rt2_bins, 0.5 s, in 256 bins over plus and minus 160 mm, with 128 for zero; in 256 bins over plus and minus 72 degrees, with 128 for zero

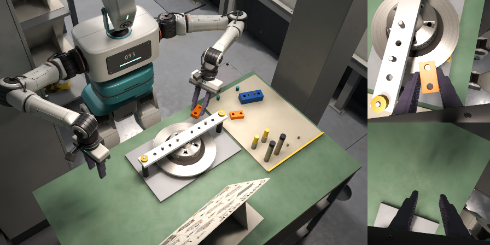R 484 -331 213, 0 0 -100, -96 -28 0, 45. L 399 174 129, 13 -31 -94, -92 -40 0, 34. Base. Camera 1218 -507 1414, -49 37 -79, 56 83 3

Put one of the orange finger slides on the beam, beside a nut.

0 128 128 128 128 128 128 165 154 42 156 128 128 114 208 128 128 128
